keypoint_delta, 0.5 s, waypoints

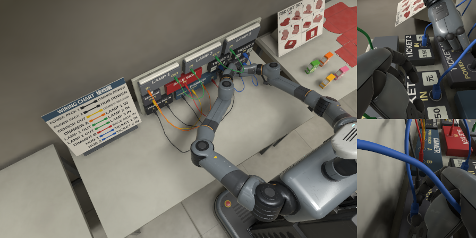R 347 1234 919, -48 54 69, -87 -21 -45, 4, tips 16 31 108, 25 59 109, 6 45 64, -14 43 57. L 239 1090 821, -38 55 74, -79 22 -57, 15, tips 18 -25 108, 26 -68 109, 6 -44 75, -13 -40 67. Base. Camera 1279, 0 90 43, 100 0 0

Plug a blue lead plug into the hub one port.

R498501500496498498503500501t505525485i498477484m500500500r500500500 L500500501497502497504500502t500500500i500500500m500500500r500500500 B500500501
